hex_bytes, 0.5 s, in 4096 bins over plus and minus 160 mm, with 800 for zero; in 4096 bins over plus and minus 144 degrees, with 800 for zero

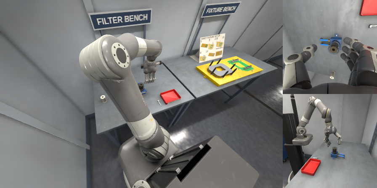R 47 528 629, -9 97 24, 28 25 -93, 81, tips 0 -54 176, 30 50 178, 0 50 178, -30 50 178. Camera 1569, 0 77 63, 100 0 0

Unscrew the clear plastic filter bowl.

6678418B3789839A3B767800800800800800800800800800800800800
